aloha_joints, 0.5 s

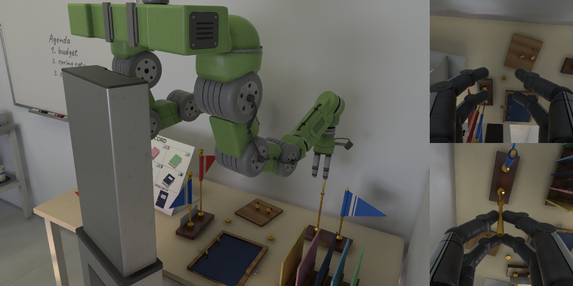R joints -6 21 37 58 64 -153 -138, 593 -148 268, 0 -1 -100, -88 -48 0, 2, tips 19 -10 147, 18 8 147, -18 6 145, -18 -6 146. L joints 0 0 88 26 120 148 -129, 547 195 333, 0 0 -100, 35 -94 0, 34, tips 18 25 147, 18 -25 146, -18 -25 146, -18 25 146. Torso joints 836. Base. Camera -428 -737 815, 62 70 -36, 75 -66 2
[-0.006, -0.008, 1.531, 0.446, 2.094, 2.581, -2.252, 0.27, 0.018, 0.025, 0.147, 0.018, -0.025, 0.146, -0.018, -0.025, 0.146, -0.018, 0.025, 0.146, -0.101, 0.363, 0.639, 1.006, 1.124, -2.679, -2.409, 0.02, 0.019, -0.010, 0.147, 0.018, 0.008, 0.147, -0.018, 0.006, 0.145, -0.018, -0.006, 0.146, 0.836, 0.000, 0.000, 0.000]

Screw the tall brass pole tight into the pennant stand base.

[-0.005, -0.008, 1.531, 0.446, 2.094, 2.581, -2.252, 0.27, 0.018, 0.025, 0.147, 0.018, -0.025, 0.147, -0.018, -0.025, 0.147, -0.018, 0.025, 0.147, -0.105, 0.376, 0.712, 0.868, 1.022, -2.561, -1.901, 0.00, 0.019, 0.000, 0.143, 0.018, -0.005, 0.141, -0.018, -0.003, 0.141, -0.018, 0.004, 0.141, 0.836, 0.000, 0.000, 0.000]
